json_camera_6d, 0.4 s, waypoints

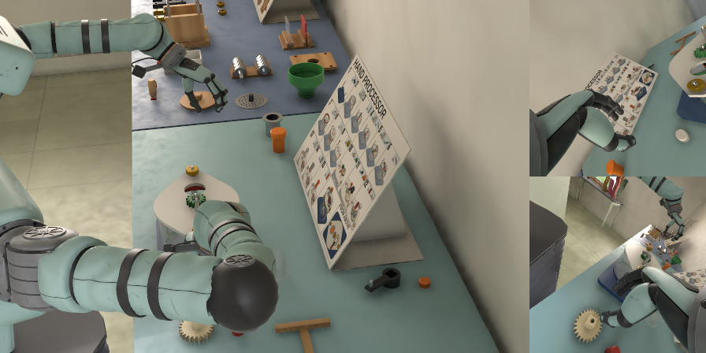R -129 172 1494, -18 84 50, -19 -53 82, 37, tips 13 15 105, 20 64 105, 5 65 105. L -121 -151 1843, 27 85 44, -88 4 47, 38, tips 13 -14 104, 20 -64 105, 5 -65 105. Base. Camera 1082, -4 -84 -55
{"right": {"position": [-0.129, 0.172, 1.494], "rotation": [-0.964, -0.054, -0.259, -0.191, -0.533, 0.824], "gripper": 0.037, "thumb": [0.013, 0.015, 0.105], "index": [0.020, 0.064, 0.105], "middle": [0.005, 0.065, 0.105]}, "left": {"position": [-0.121, -0.151, 1.843], "rotation": [-0.379, 0.519, -0.767, -0.884, 0.043, 0.466], "gripper": 0.038, "thumb": [0.013, -0.014, 0.104], "index": [0.020, -0.064, 0.105], "middle": [0.005, -0.065, 0.105]}, "base": [0.000, 0.000, 0.000]}

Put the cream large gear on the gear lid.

{"right": {"position": [-0.128, 0.211, 1.512], "rotation": [-0.964, -0.103, -0.246, -0.154, -0.537, 0.829], "gripper": 0.038, "thumb": [0.013, 0.014, 0.105], "index": [0.020, 0.064, 0.105], "middle": [0.005, 0.065, 0.105]}, "left": {"position": [-0.121, -0.151, 1.844], "rotation": [-0.379, 0.518, -0.767, -0.884, 0.044, 0.466], "gripper": 0.039, "thumb": [0.014, -0.014, 0.104], "index": [0.020, -0.064, 0.105], "middle": [0.005, -0.065, 0.106]}, "base": [0.000, -0.001, 0.001]}
